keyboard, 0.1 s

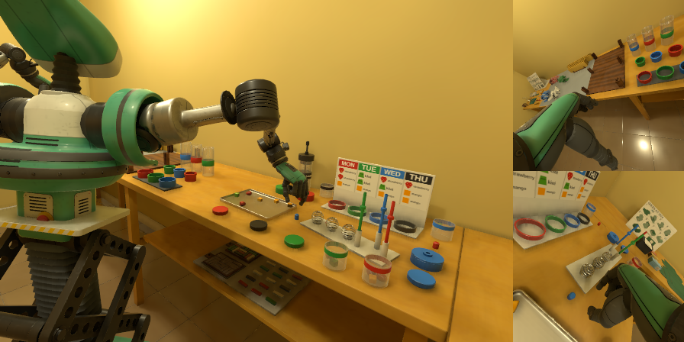R 148 326 862, 1 100 0, 85 -1 -52, 21, tips 15 22 124, 15 72 125, 6 43 74, -10 40 66, -22 39 60. L -821 68 1091, 0 100 0, -15 0 -99, 96, tips 15 12 123, 21 -106 124, 4 -106 125, -13 -107 122, -28 -104 102. Base. Camera 408, 1 25 97, 100 -5 0

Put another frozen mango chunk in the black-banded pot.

R> a6 w23
